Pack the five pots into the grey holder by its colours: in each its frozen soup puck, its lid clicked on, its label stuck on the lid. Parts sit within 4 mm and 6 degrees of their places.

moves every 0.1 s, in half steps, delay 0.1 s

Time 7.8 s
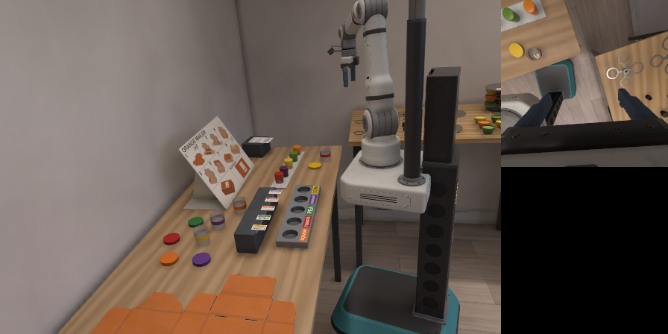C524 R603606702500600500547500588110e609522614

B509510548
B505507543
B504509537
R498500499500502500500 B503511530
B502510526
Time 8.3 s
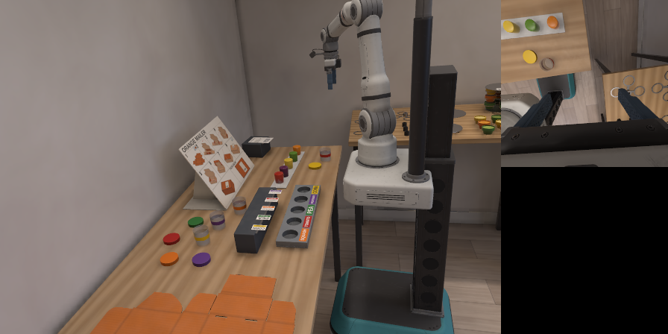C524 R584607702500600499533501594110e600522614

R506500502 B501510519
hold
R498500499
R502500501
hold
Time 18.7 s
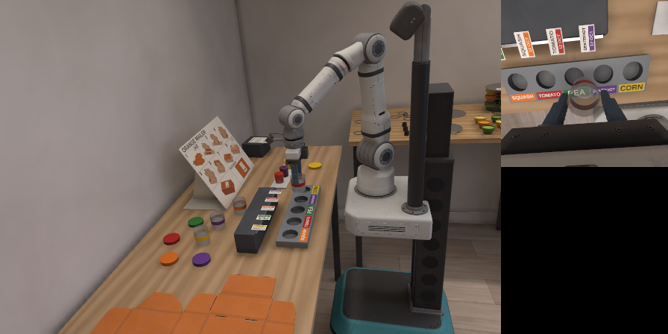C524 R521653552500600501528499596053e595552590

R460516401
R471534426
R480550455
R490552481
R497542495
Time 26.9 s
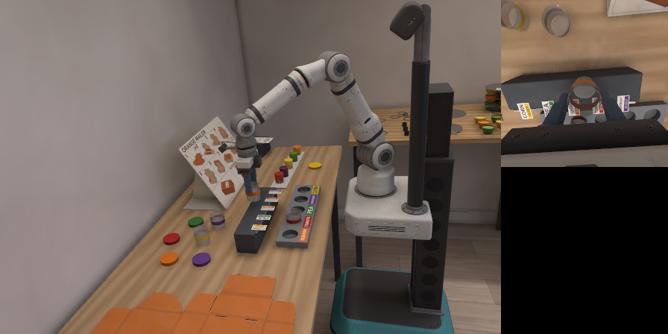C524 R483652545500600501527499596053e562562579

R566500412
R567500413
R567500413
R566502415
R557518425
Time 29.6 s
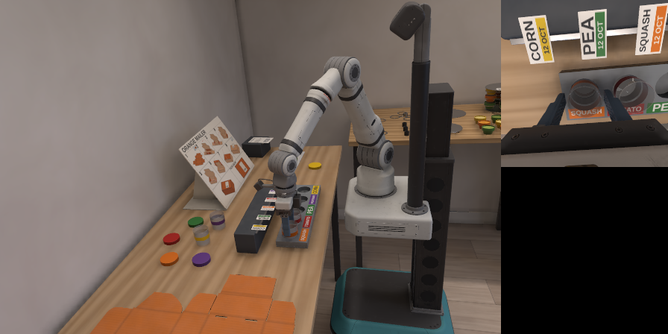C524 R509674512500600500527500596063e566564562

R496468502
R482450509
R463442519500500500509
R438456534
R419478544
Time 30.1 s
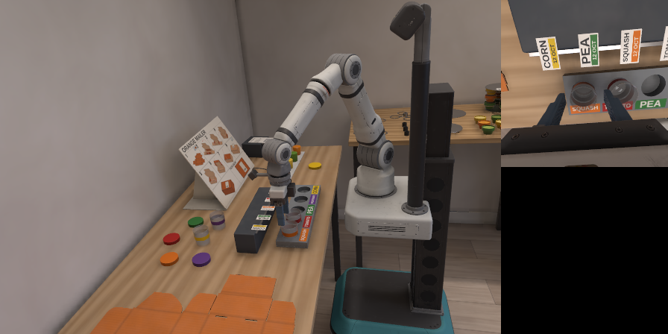C524 R504664514499600500527500596065e568562565

R405494551
R404498553
R405500551
R405502551
R405500551
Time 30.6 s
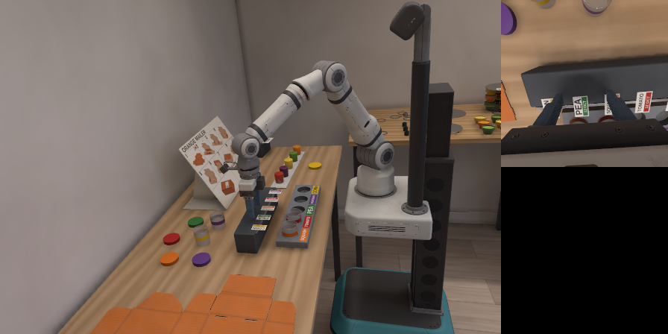C524 R480662527500600500527500596072e556567568

R404500553
R405500551
R407504552
R413510548
R423520542
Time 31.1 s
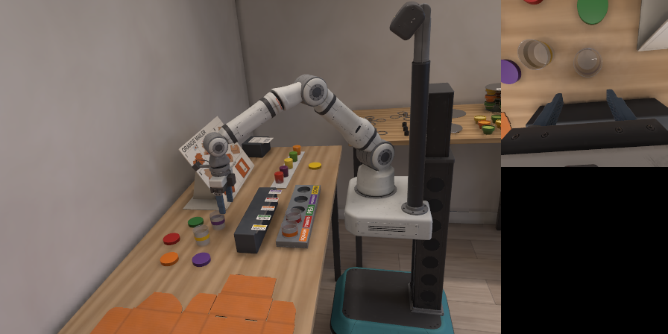C524 R455662541500600500527500596072e540577571

R450528526
R476530514
R495518503
hold
hold
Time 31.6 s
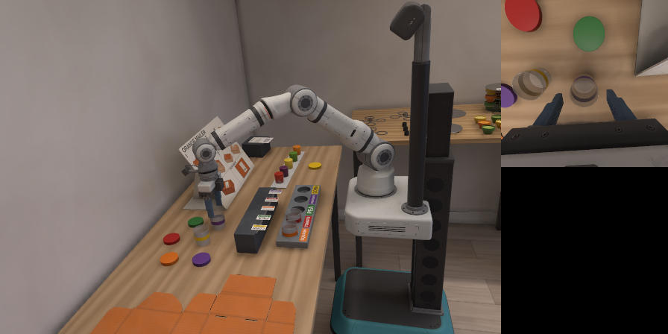C524 R446668545500600500527500596072e531585572

hold
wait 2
R503514500
R503528500
R501536498
R498530499
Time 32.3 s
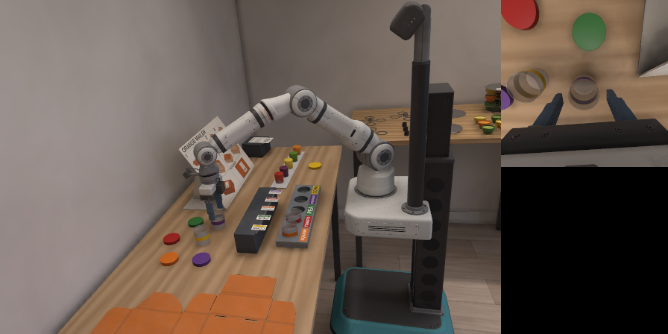C524 R446671545500600500527500596072e531586572

R501520498
hold
hold
R502498501500500500478
hold
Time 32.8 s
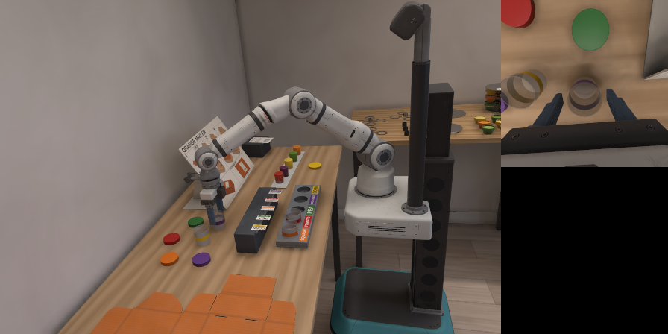C524 R446675545499600500527500596072e530587571

hold
hold
hold
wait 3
R500482500
R500460500
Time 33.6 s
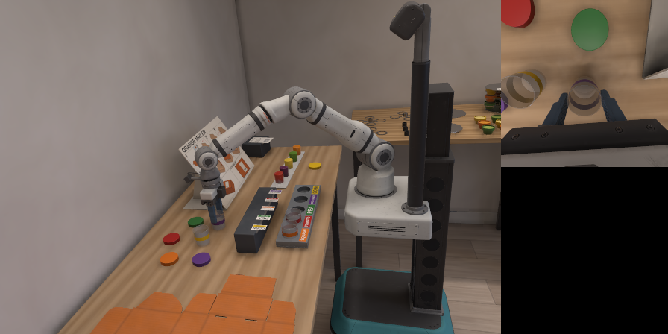C524 R446675545500600500527500596052e530587572

R500424500
R506404502
R532406508
R561426517
R590458526
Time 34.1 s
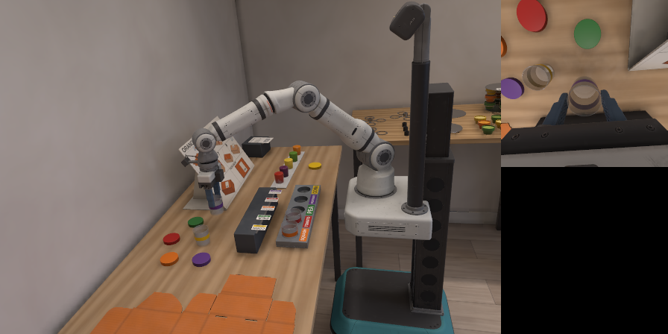C524 R449657546499600500527500596052e536581573

R607484532
R614498532
R615498534
R615498534
R615498534
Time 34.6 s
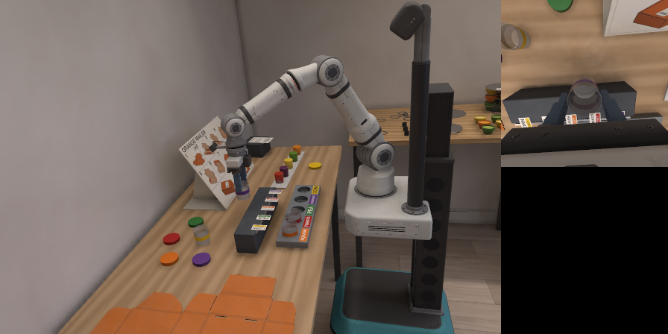C524 R472652553499600500527500596052e559563580

R615498531
R614498532
R614498532
R614500532
R605512530
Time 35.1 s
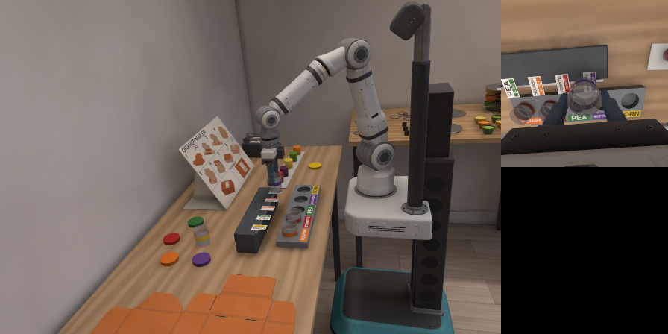C524 R505652562499600500527500596052e585554588

R590526526500500497500
R558546517
R529558509
R510558503
R503546500
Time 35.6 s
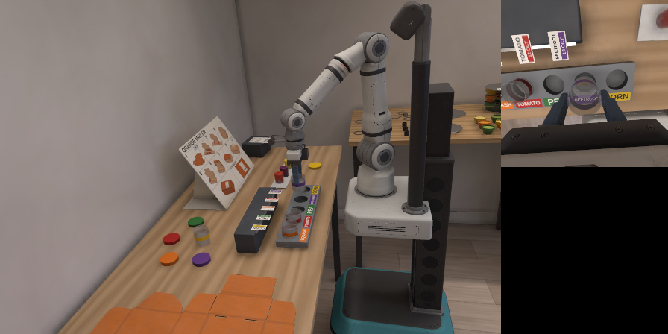C524 R524661568500600500527500596052e598552592

R501526498
hold
hold
hold
hold
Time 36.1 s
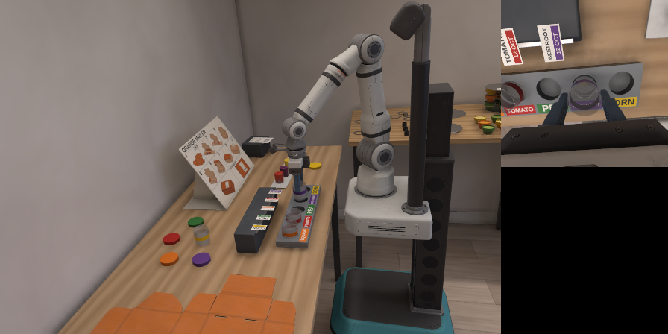C524 R525667568500600500527500596052e594552591

R500502500
R503506500
R503516500
R501524498
R500530500
R500528500
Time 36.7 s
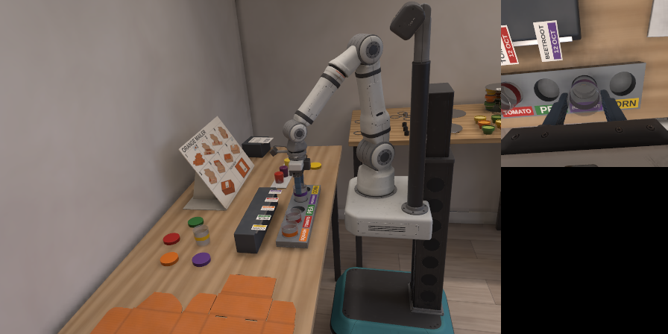C524 R525670568500600500527500596052e592552590

R500518500
R500506500
hold
hold
R500500500500500500511
hold
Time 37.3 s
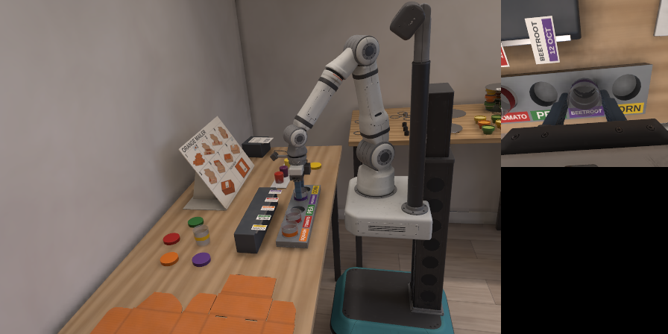C524 R525674568500600500527500596052e589553590

hold
hold
R500492500
R500476500
R494454498
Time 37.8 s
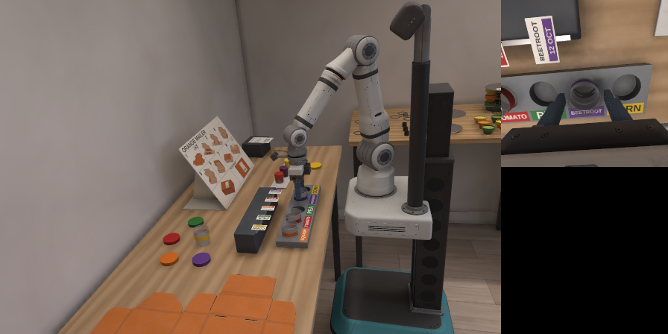C524 R525674568500600500527500596063e590553590

R484432492
R461432481500500500509
R433454468
R410480458
R399494452
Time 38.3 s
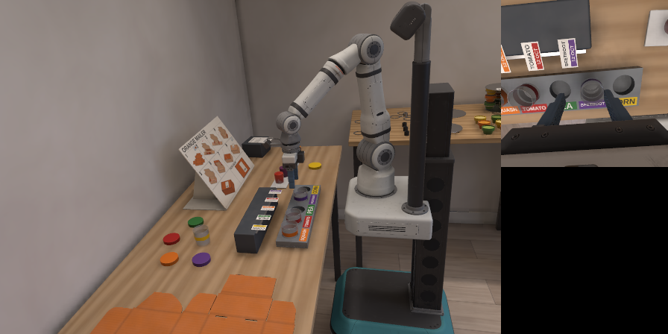C524 R518660564500600500527500596067e591553590

R399500452
R400502451
R400502451
R400500451
R399500452
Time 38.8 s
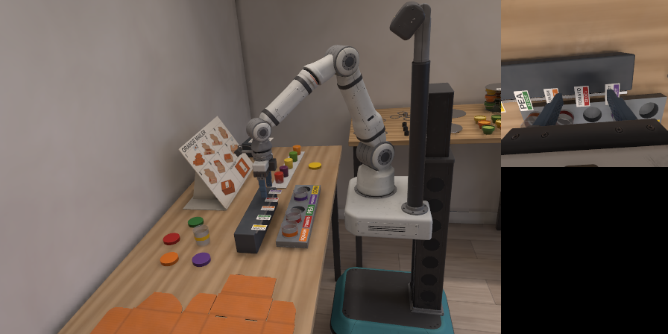C524 R491659551501600500527500596072e568559581

R399500452
R399502452
R402502452
R402502452
R400500451
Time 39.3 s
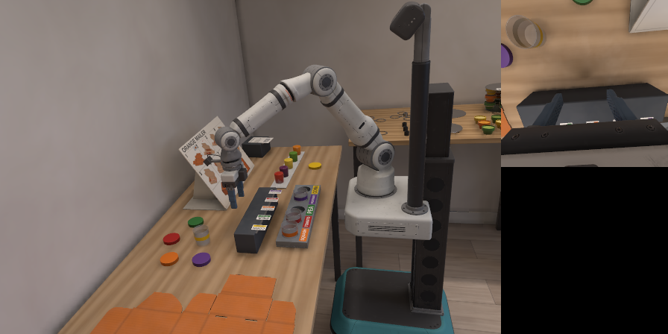C524 R465659539501600500527500596072e547572572

R400500451
R399502452
R410512458
R427530465
R452540476
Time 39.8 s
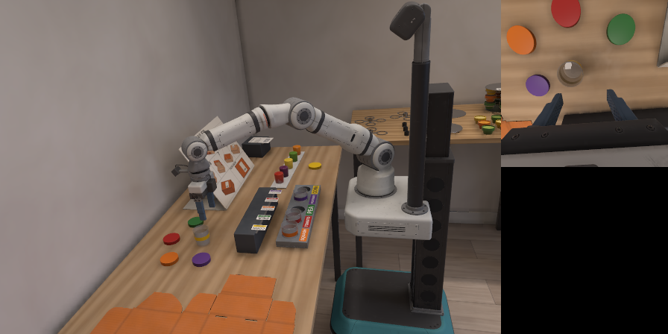C524 R440660527501600500527500596072e525597562

R475540487
R490528497
R497514500
hold
hold
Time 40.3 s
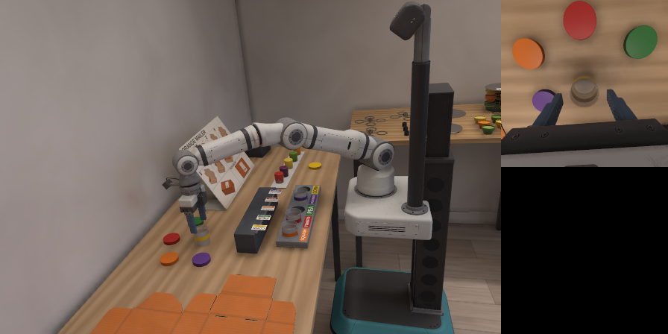C524 R433668523500600500527500596072e519610559

hold
hold
R501512498
R503524500
R504534498
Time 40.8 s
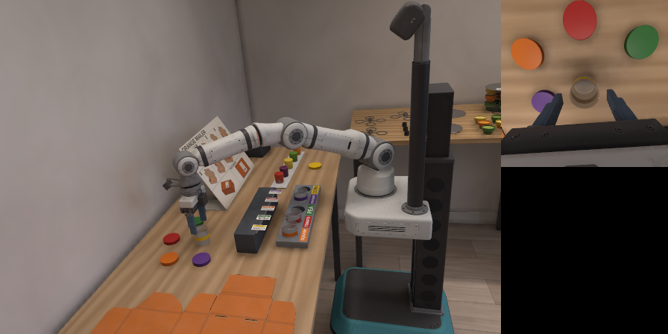C524 R434670523500600500527500596072e519609559

R503530500
R501520498
hold
hold
R502498501500500500478
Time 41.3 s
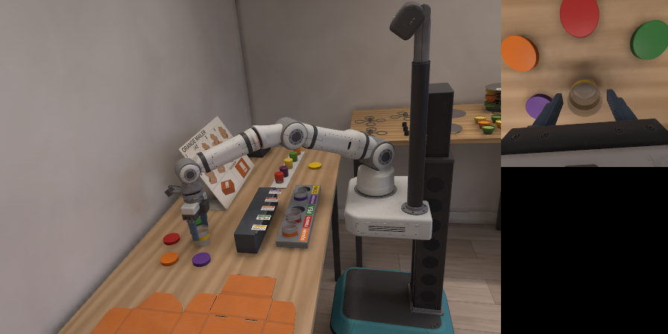C524 R434675523500600500527500596072e519609559

hold
hold
hold
hold
hold
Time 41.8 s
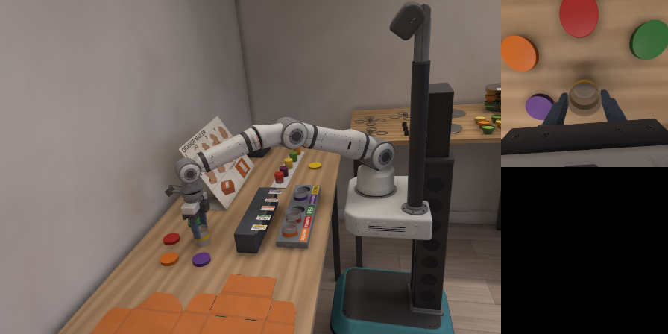C524 R434675523500600500527500596053e519609559

hold
R501500498500500500497
hold
hold
R500500500
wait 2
R500482500
R500460500
R500428500
R505406504
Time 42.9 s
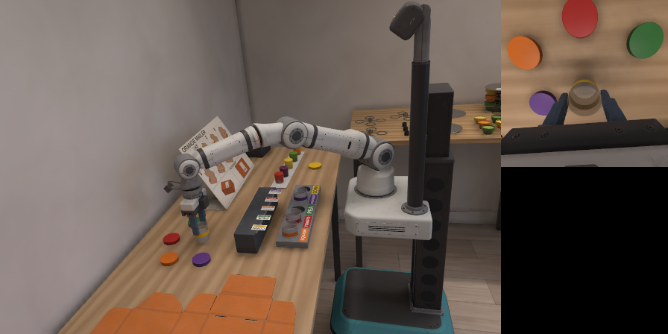C524 R434670523500600500527500596052e519609559

R526406516
R548424533
R572454547
R588482557
R596498562
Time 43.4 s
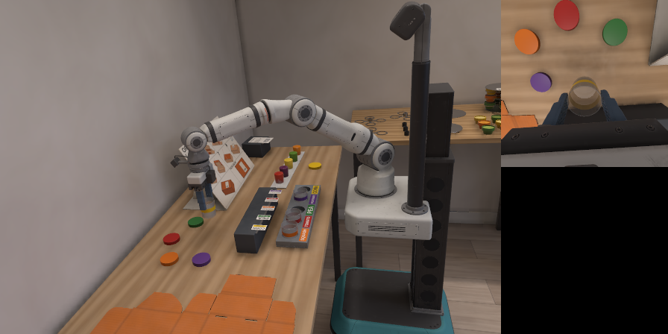C524 R445652531500600500527500596052e528592564

R600498565
R600500565
R600500565
R600498565
R598498564
